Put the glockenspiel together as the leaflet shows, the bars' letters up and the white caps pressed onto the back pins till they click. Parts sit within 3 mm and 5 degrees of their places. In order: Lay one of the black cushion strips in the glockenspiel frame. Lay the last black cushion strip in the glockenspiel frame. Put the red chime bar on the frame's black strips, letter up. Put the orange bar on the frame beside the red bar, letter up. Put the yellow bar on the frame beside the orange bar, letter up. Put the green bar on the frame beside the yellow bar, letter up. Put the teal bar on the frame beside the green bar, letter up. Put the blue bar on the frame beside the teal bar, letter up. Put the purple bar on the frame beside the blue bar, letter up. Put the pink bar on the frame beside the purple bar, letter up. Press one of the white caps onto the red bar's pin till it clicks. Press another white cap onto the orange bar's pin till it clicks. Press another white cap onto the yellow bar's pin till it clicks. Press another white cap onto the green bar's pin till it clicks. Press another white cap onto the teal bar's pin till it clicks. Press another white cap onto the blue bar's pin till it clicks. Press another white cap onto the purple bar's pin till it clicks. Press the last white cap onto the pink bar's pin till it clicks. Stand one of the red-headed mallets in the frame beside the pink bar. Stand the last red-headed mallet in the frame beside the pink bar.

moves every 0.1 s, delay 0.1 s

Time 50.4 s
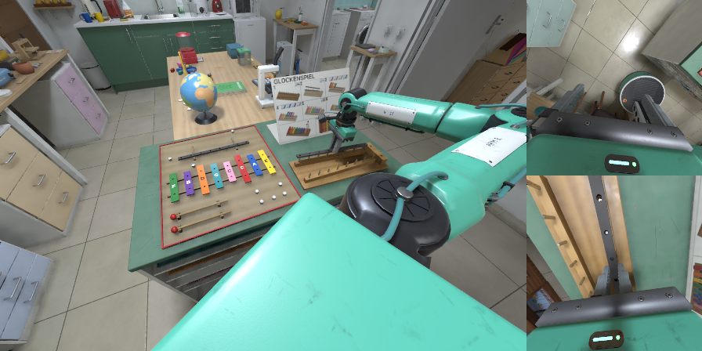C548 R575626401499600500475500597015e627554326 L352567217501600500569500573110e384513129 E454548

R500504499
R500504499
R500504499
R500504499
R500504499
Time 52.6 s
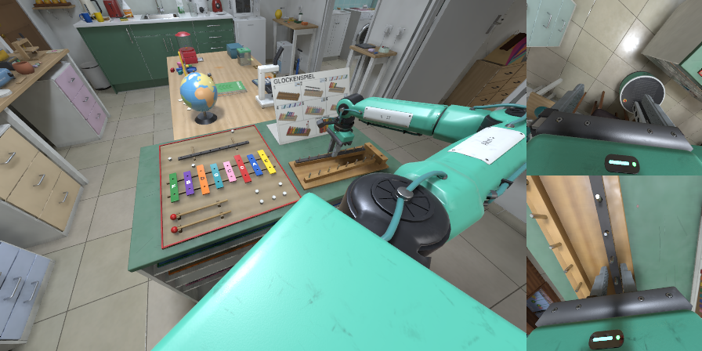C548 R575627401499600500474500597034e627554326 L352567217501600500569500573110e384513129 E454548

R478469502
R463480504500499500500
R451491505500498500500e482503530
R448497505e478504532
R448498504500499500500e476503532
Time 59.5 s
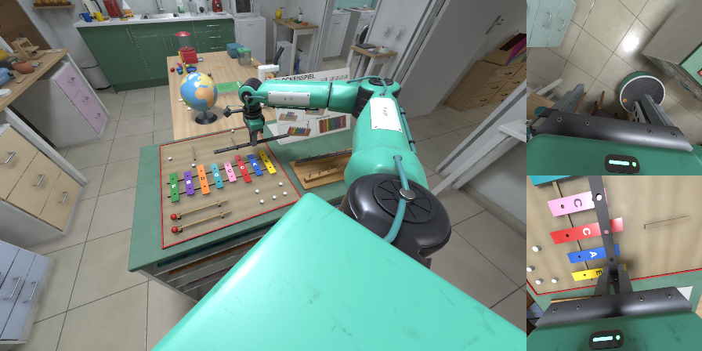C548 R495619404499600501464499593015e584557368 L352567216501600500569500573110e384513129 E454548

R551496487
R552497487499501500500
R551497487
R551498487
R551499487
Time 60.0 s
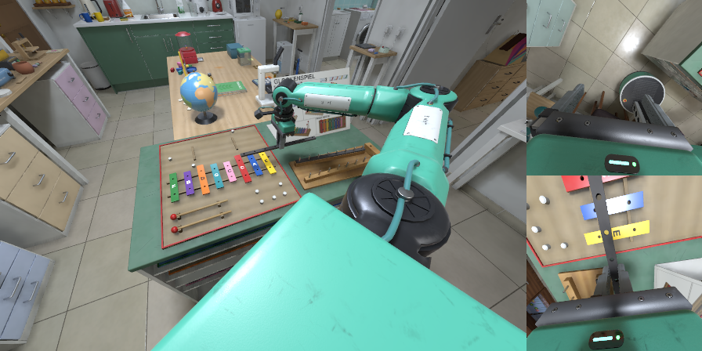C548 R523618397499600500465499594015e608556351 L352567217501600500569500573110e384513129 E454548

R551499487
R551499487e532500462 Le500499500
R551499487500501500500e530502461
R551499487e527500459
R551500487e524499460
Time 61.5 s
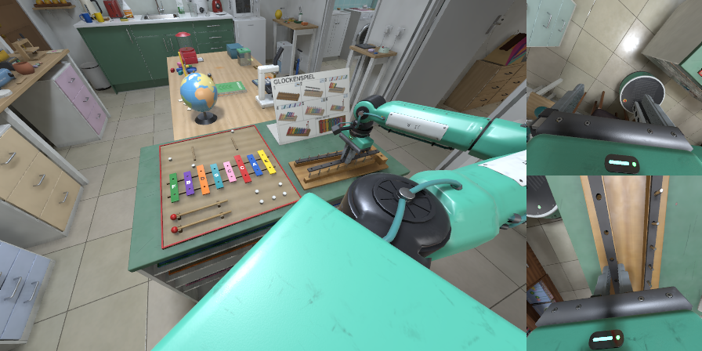C548 R582624383499600500466500594015e635554307 L352567217501600500569500573110e384513129 E454548

hold
R500500499
R499500499
hold
hold
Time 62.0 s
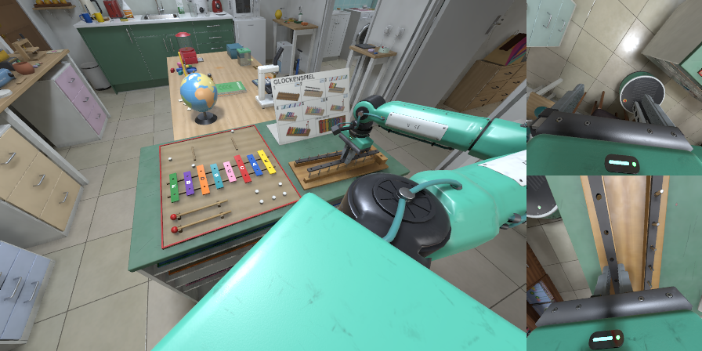C548 R581624383499600500466500594015e635554308 L352567217501600500569500573110e384513130 E454548

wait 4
R500500499
R501502499
R501504499
R501505499
R501504499501500499500
R501504499
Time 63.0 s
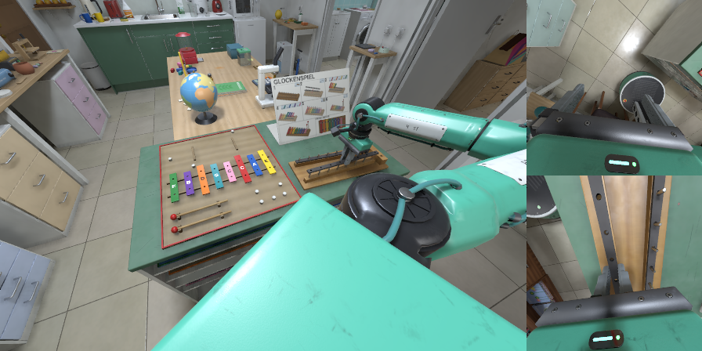C548 R582626382499600500466500594015e635554308 L352567217501600500569500573110e384513129 E454548

R500504499
R500504499
R500504499
R501504500
R501504500
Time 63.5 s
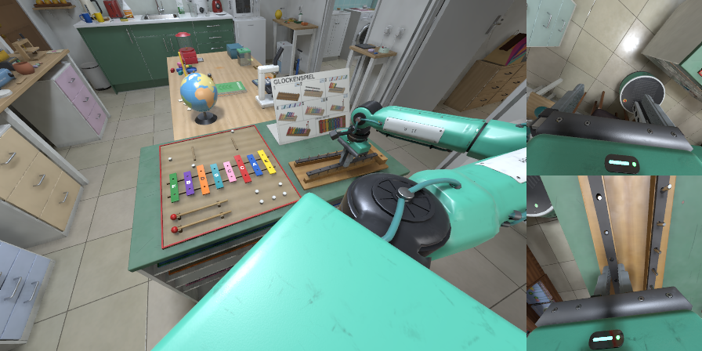C548 R582629382500600501466499594015e635554309 L352567217501600500569500573110e384513129 E454548

R500504499
R500504499
R501504499
R501504499e501504499
R500504499
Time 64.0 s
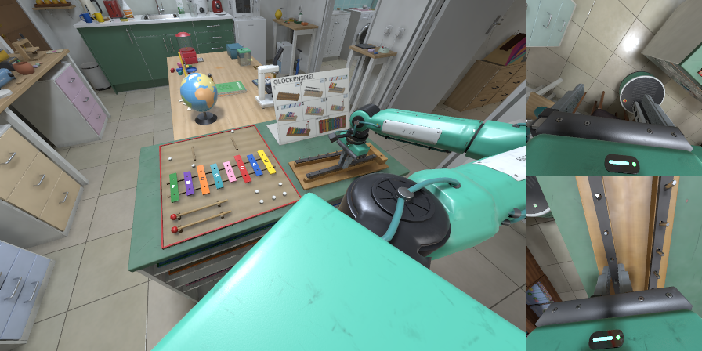C548 R582631383500600501466500594015e635554309 L352567217501600500569500573110e384513129 E454548

R500504499
R500505499
R500503499
hold
hold
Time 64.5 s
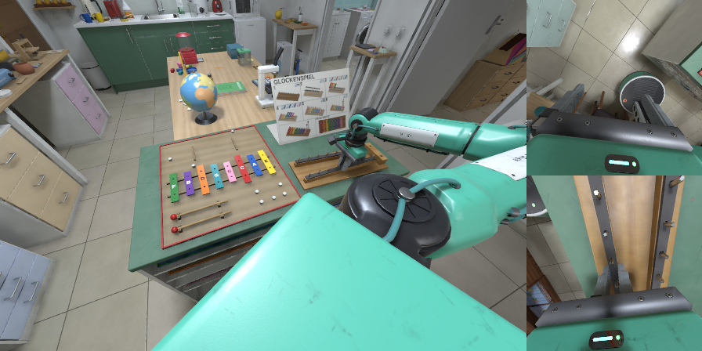C548 R582634382500600501466500594015e634555309 L352567217501600500569500573110e384513129 E454548

R501499499500501500510
R501499499500500500509
R500499499500500500500
hold
hold
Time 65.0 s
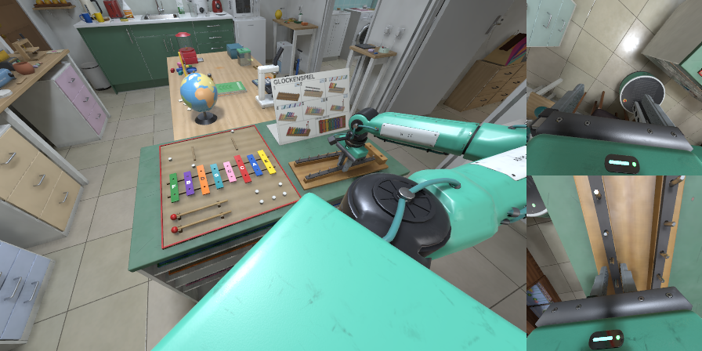C548 R582634382500600500466500594024e634555309 L352567217501600500569500573110e384513129 E454548

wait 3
R501487500
R499475500500500500522
R492470499500503500500e500502499
R484471499500506500500
R474480501500511500500
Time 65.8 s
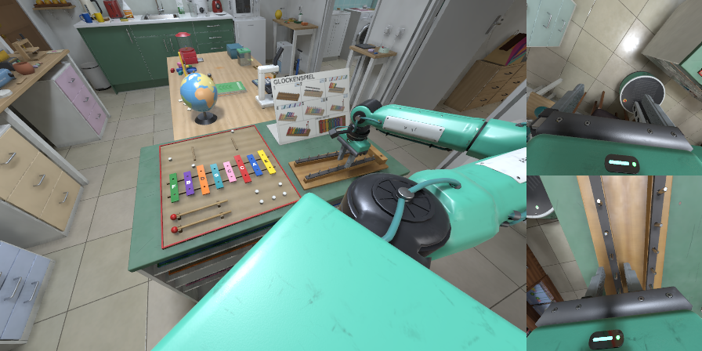C548 R579623383500600501469499595046e634554310 L352567217501600500569500573110e384513130 E454548

R465491501500516500500
R460497501500518500500
R458499501500518500500
R459499501500517500500
R459498501500517500500e484504532
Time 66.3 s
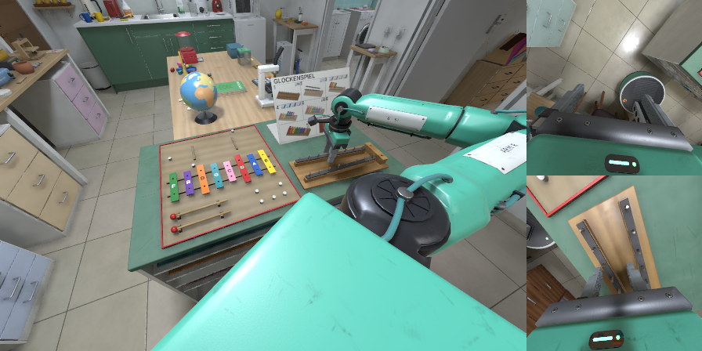C548 R559619384501600500500500600046e628554325 L352567217501600500569500573110e384512129 E454548

R459498501500518500500e481504533
R458499501500518500500e479502534
R459499501500518501500e477502532
R459499501500518501500
R459499501501518500500
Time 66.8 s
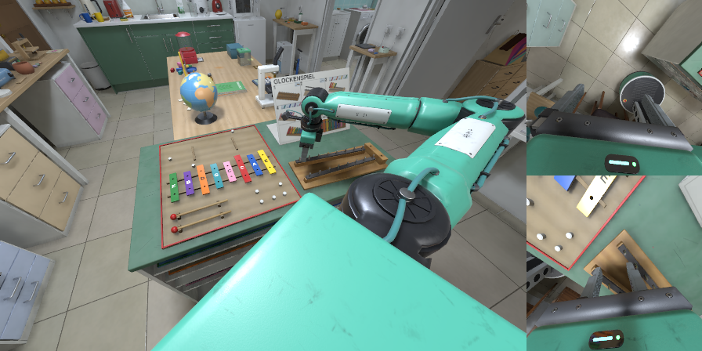C548 R535619385500600500534500594046e616555343 L352567217501600500569500573110e384513129 E454548

R459499500501518500500
R459500500500517500500
R459501501500517500500
R458502502500518501500
R459503501500518501500
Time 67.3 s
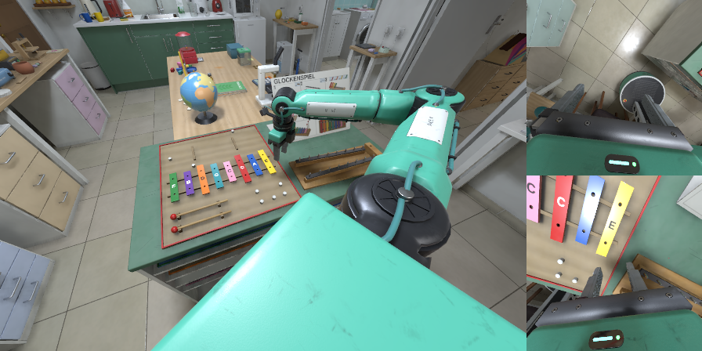C548 R512620385501600500563499578046e598556359 L352567217501600500569500573110e384513129 E454548

R458505501501518500500e462501525
R459506501501518500500e461499523
R459506501500517500500
R460507501500517500500
R465508501500516501500
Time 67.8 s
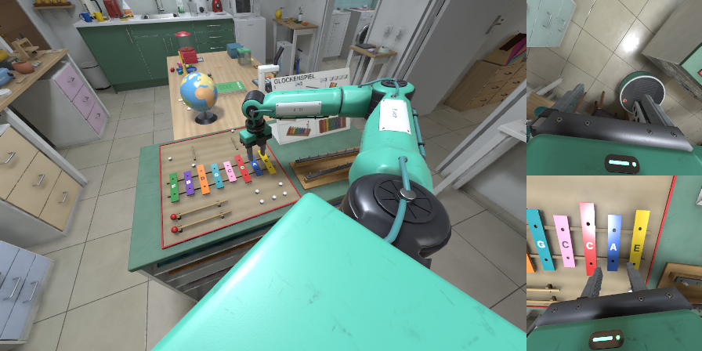C548 R488623386501600500586499551046e577557371 L352567217501600500569500573110e384513129 E454548

R473509500501513501500
R483512500501508500500
R493515499
R498510499
R500503500500500501500
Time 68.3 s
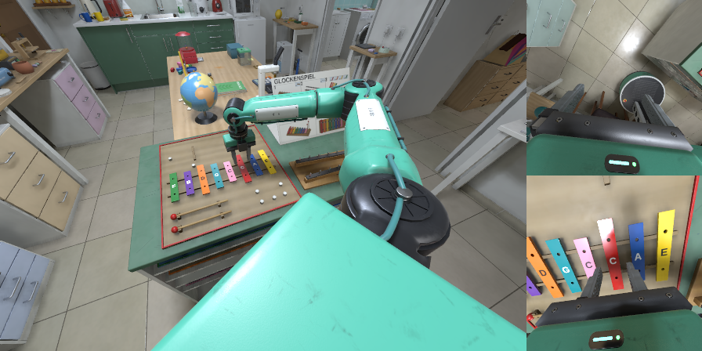C548 R478630387501600500593499537046e568560374 L352567216501600500569500573110e385513129 E454548

hold
hold
R501506499
R500513499
R500516500
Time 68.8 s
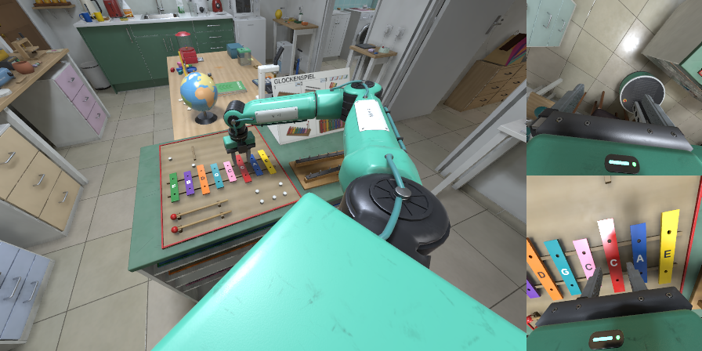C548 R477632387501600500593500537046e568561374 L352567217501600500569500573110e384513129 E454548

R500514500
R501512499
R501509499
R500506500
R500504500
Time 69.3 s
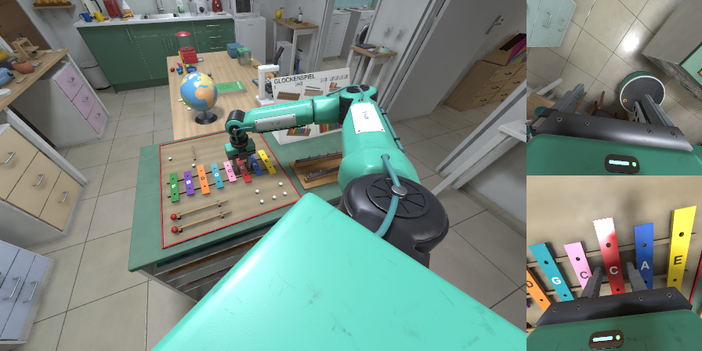C548 R477640387500600500593500537046e567563374 L352567216501600500569500573110e384513129 E454548

hold
hold
R501499499501500500460
R501499499501500500460
R501499499500500500466
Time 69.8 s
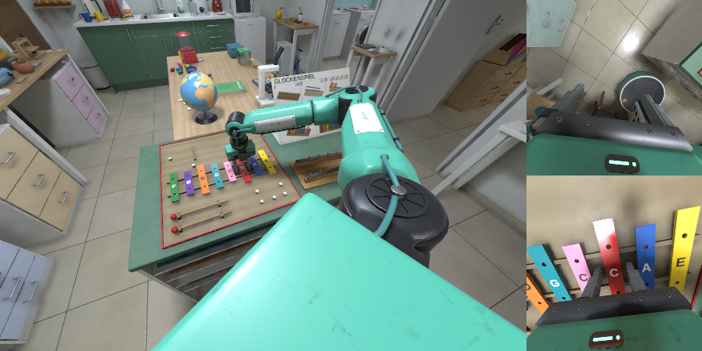C548 R477640387501600501593499537028e567563374 L352567216501600500569500573110e384513129 E454548

hold
hold
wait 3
R501486499
R503473499
R513467498
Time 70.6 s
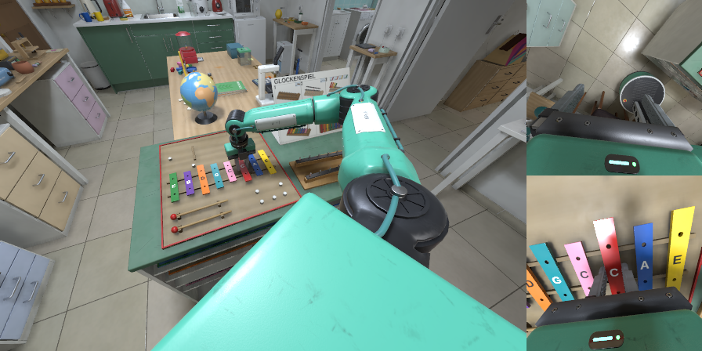C548 R478635387500600501593499537027e568562374 L352567216501600500569500573110e384513129 E454548

R526468497500501500500
R540474496
R550482495500501500500
R554488495500502500500
R553490495500502500500
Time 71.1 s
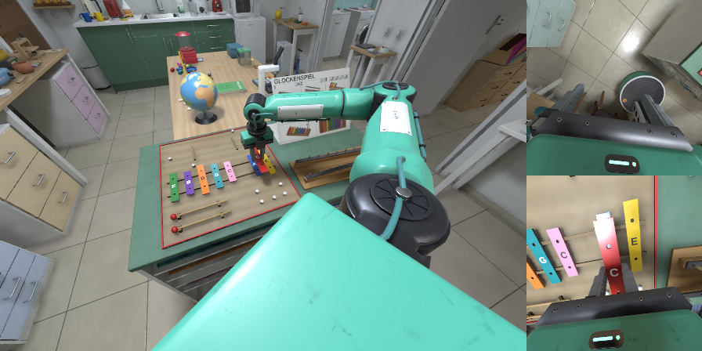C548 R500623385500600501594500534027e590557364 L352567216501600500569500573110e384513129 E454548

R553493494500502500500
R554495493
R554497494500501500500
R553498494500502500500e537498462
R548500495e532500464 Le499501502
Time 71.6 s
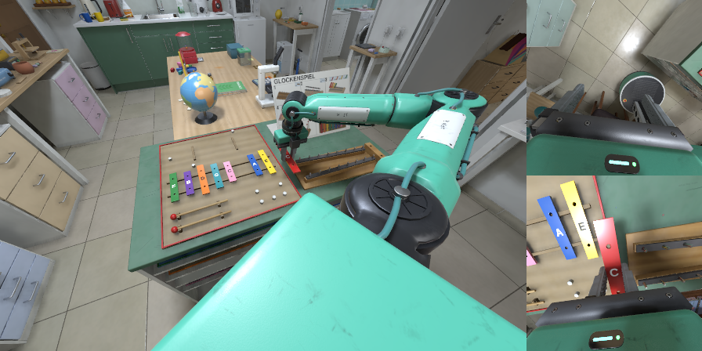C548 R529620382499600502595500531027e614555344 L352566217501600500569500573110e384513129 E454548

R541502495500501500500e525499469
R526509497e515498481
R513515498e505499493
R505511499
hold
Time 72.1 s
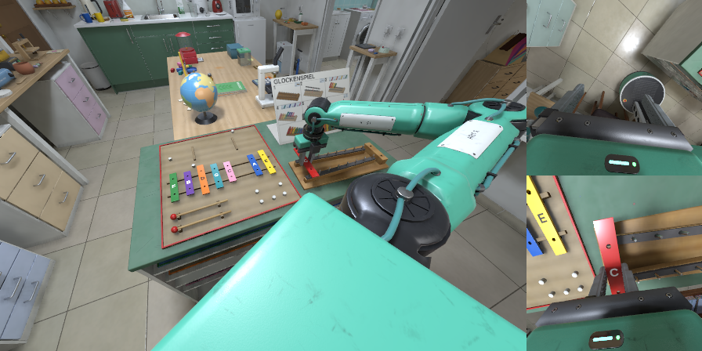C548 R542626381500600501595500531027e622555335 L352567217501600500569500573110e384513129 E454548

hold
hold
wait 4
R500500499
R499502499501501500500
R499504500
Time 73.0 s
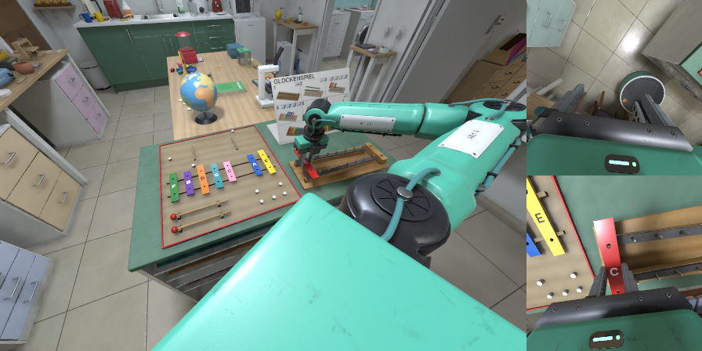C548 R542626380499600502595500530027e622555335 L352567217501600500569500573110e384513129 E454548

R500505500
R501504499501500500500
R501504499
R500505500
R500505500
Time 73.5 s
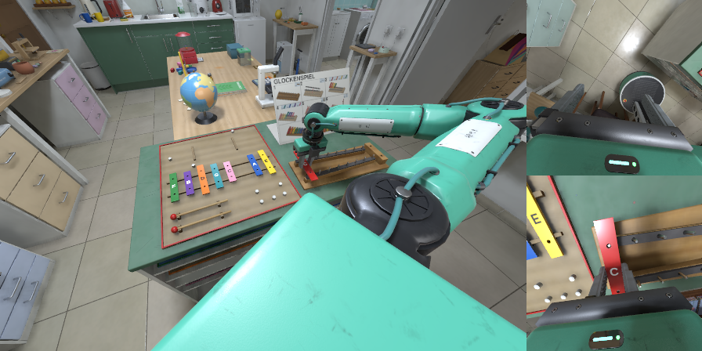C548 R542629381500600503596499530027e621554336 L352567217501600500569500573110e384513129 E454548

R500504500
R500504500
R500504500
R500505500
R500504500
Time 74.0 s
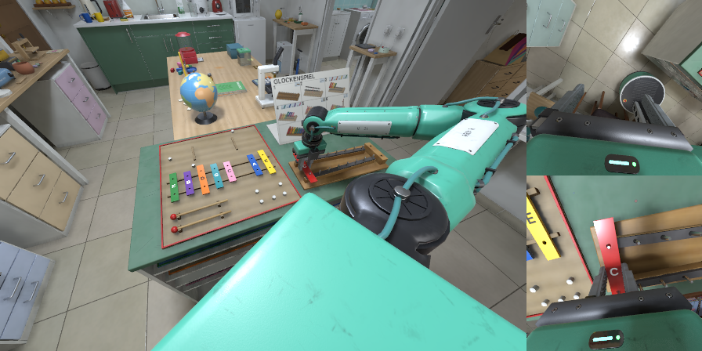C548 R542632381500600503595499530027e621554336 L352567217501600500569500573110e384513129 E454548

hold
hold
R500499499500500500500
hold
hold
hold
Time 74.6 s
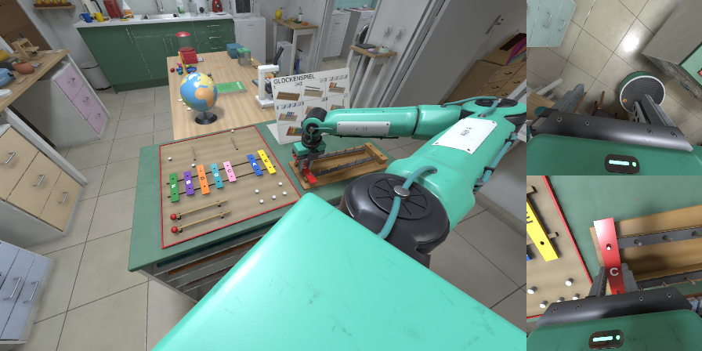C548 R542633380500600502595499530027e621554337 L352567217501600500569500573110e384513129 E454548

hold
hold
hold
hold
R500499499500500500510
R500499499500500500507
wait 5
R501497499
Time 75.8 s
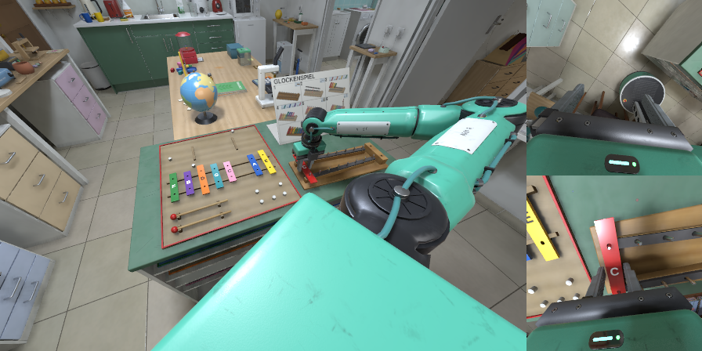C548 R541633380500600502595499530034e621554337 L352567217501600500569500573110e384513129 E454548

R501488500501500500500
R499478500501500500512
R491470499
R480468497
R466478496
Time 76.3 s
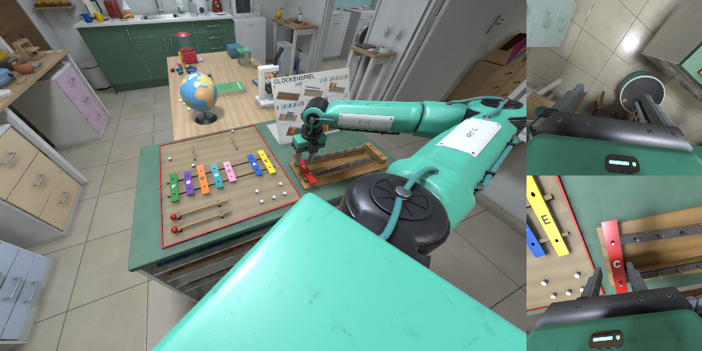C548 R537621380500600503595499530046e620554338 L352567217501600500569500573110e384513129 E454548

R455490496499499500500
R450496496
R450498495500499500500
R450499494
R450500494500499500500
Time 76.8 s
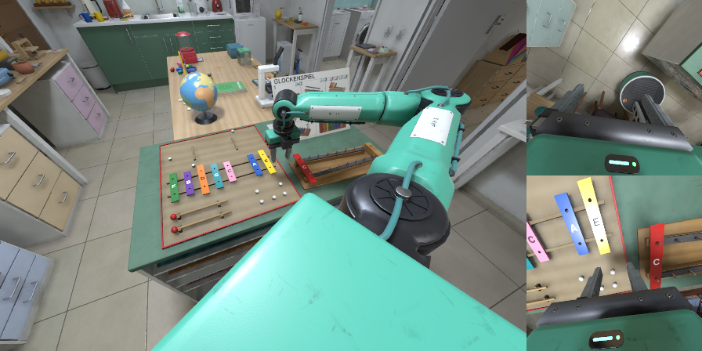C548 R510618378500600502595499531046e601556357 L352567217501600500569500573110e384513129 E454548

R451502495e455502531
R451504495500499501500e453499528
R450505495500499501500e450501525
R451505495500499500500
R451505495
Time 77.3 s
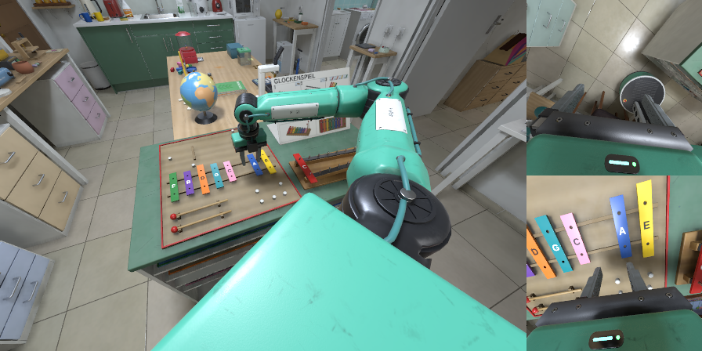C548 R482620375501600502594499533046e575557372 L352566217501600500569500573110e384513129 E454548

R451505495500499501500
R450505495
R451505495500499501500
R451505495
R452505495500499500500
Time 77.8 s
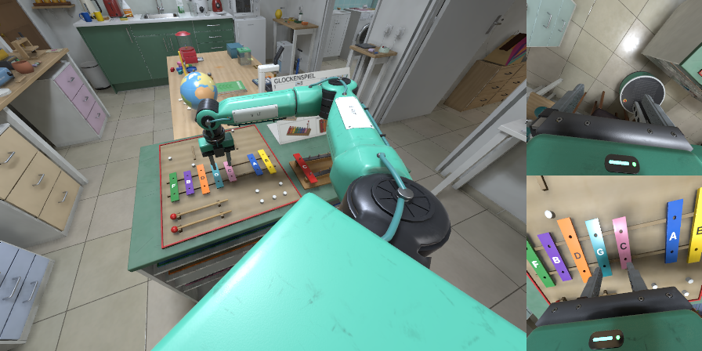C548 R454623373500600501594499534046e547560378 L352566216501600500569500573110e384513129 E454548

R458505496500499500500
R465507497500499501500
R479512498
R491515499
R499510500
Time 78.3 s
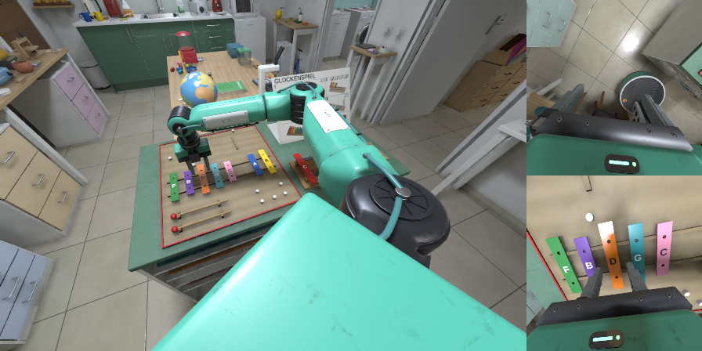C548 R438629372500600501593499536046e531563378 L353566216501600500569500573110e385513129 E454548

hold
hold
hold
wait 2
R502499500
hold
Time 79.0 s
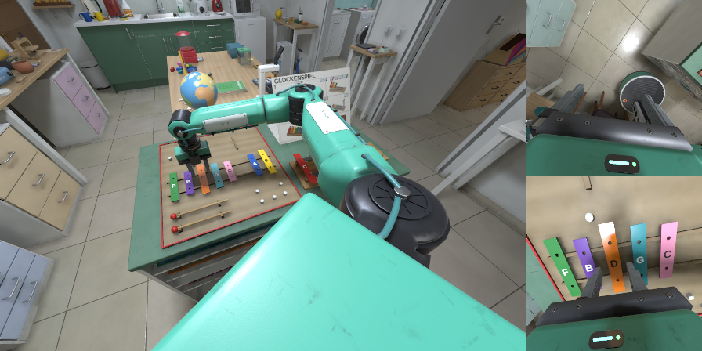C548 R438630372500600501593500536046e531564378 L353566216501600500569500573110e385513129 E454548

hold
hold
R501508499
R501517499500499500500e495504499
R501519499
R501516499
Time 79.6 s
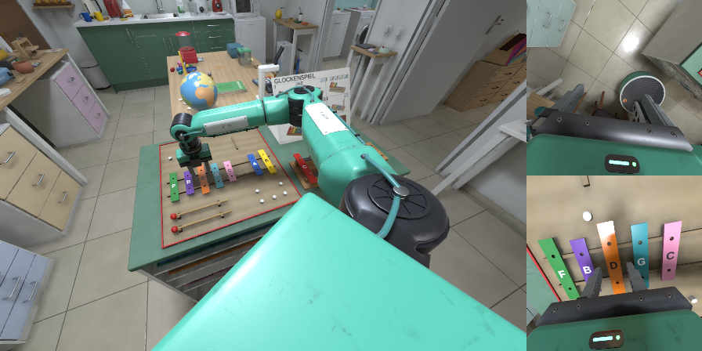C548 R438635372500600501593499536046e530566377 L353567216501600500569500573110e385513129 E454548

R501512499
R500507500
hold
R501500499
R501499499500500500460
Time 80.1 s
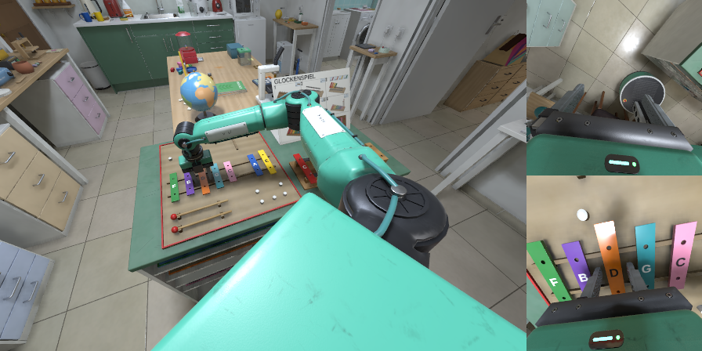C548 R438640371500600501593500537046e530567377 L353567216501600500569500573110e385513129 E454548

R502499500500500500460
R501499500500500500461
hold
hold
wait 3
R501487500
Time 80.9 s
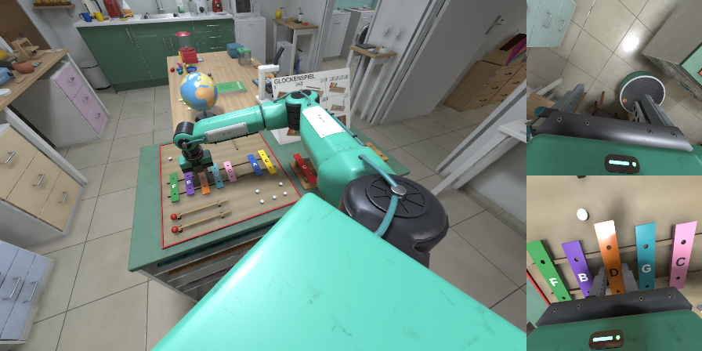C548 R438640371500600501593499537027e530567377 L353567216501600500569500573110e385513129 E454548

R504474500
R515468501
R529469503
R543478505499501500500
R552488505
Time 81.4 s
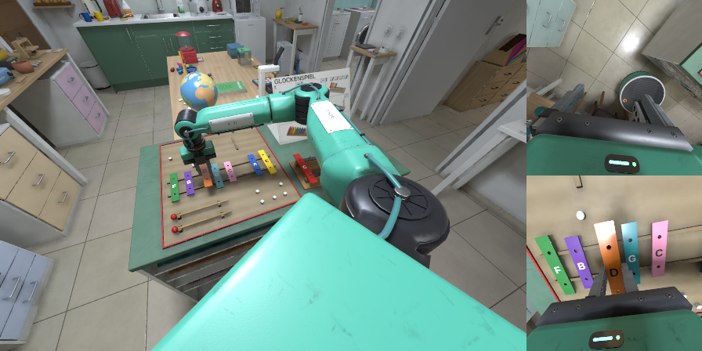C548 R447627372500600501593500536027e543561378 L353567216501600500569500573110e385513129 E454548

R556493505500501500500
R555494506
R555494506500501499500
R555493505
R555493505500501500500
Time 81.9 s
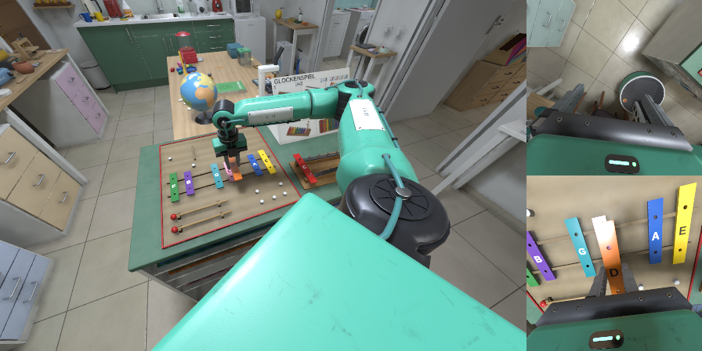C548 R477623376500600501594500535027e572559373 L352567216501600500569500573110e384513129 E454548

R555493505500501500500
R555493505
R555493506500501499500
R554494506500502500500
R555496505
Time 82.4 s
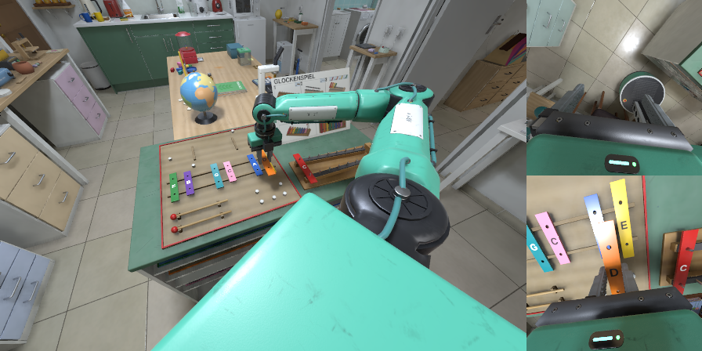C548 R507620379500600501594500533027e600557358 L352567217501600500569500573110e384513129 E454548

R555497505
R555498505500501499500e536496465
R554500505e533499464
R552502505500501500500e529499464
R548503505e524498467
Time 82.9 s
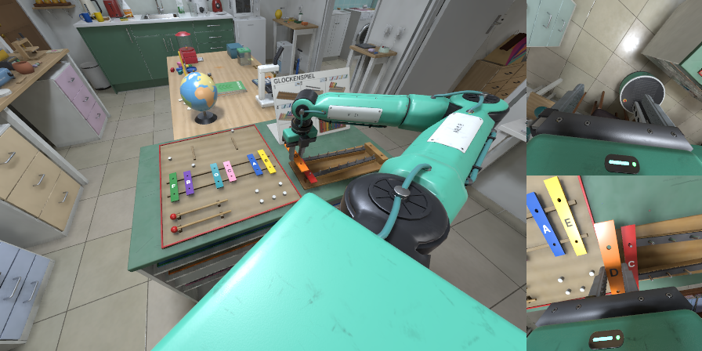C548 R537619382500600501595500531027e621554337 L352566217501600500569500573110e384513129 E454548

R541504504500501500500e518499473
R527510502e510499484
R513515501
R504511500
hold
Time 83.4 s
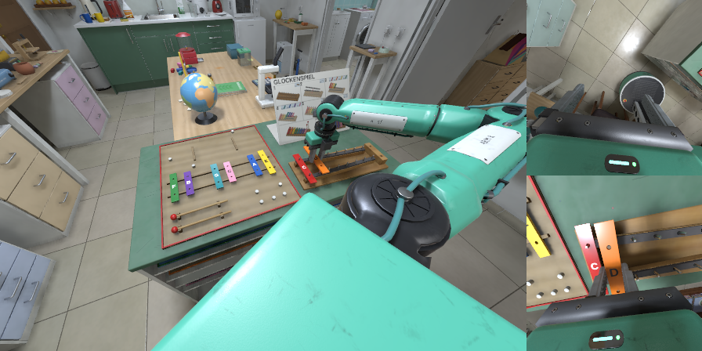C548 R553626384500600501595500530027e626554329 L352567217501600500569500573110e384513129 E454548

hold
hold
R501499499
hold
R500499499
hold
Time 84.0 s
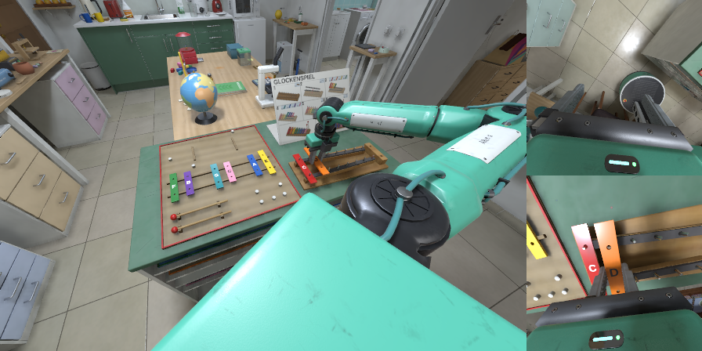C548 R553626384500600501595500530027e626554329 L352567217501600500569500573110e384513129 E454548

R500499498
hold
hold
hold
R500501500
R500503499
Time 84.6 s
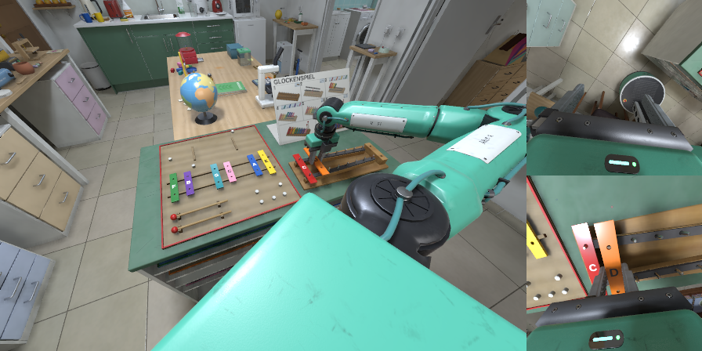C548 R552627384500600501595500530027e626554329 L352567217501600500569500573110e384513129 E454548

R500504499
R500504499
R500504499
R501504499
R501504499
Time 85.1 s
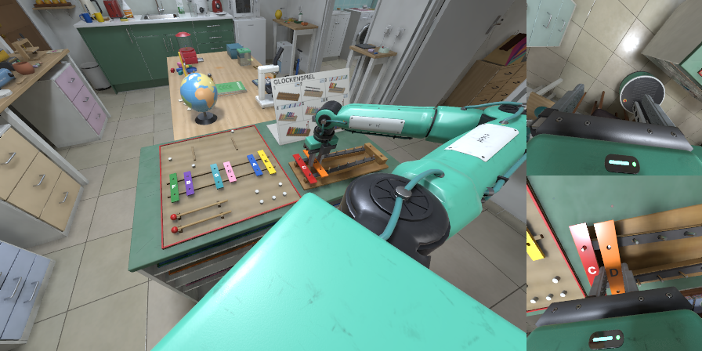C548 R552629384500600501595500530027e625554329 L352567217501600500569500573110e384513129 E454548

R500504499
R500504499
R501503499
R501503499
R500504499
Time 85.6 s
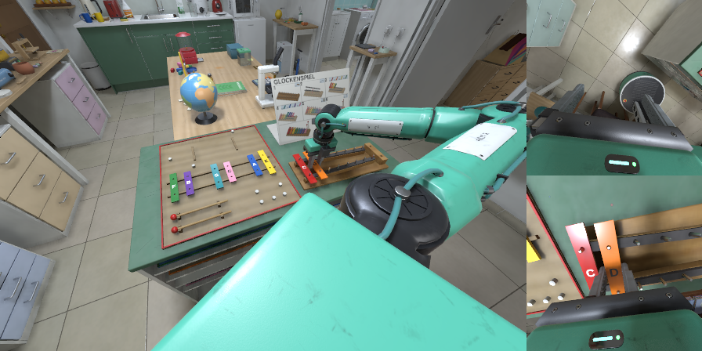C548 R552632383500600501595500530027e625554330 L352567217501600500569500573110e384513129 E454548

R500504499
R500503499
hold
R501500500
hold
hold
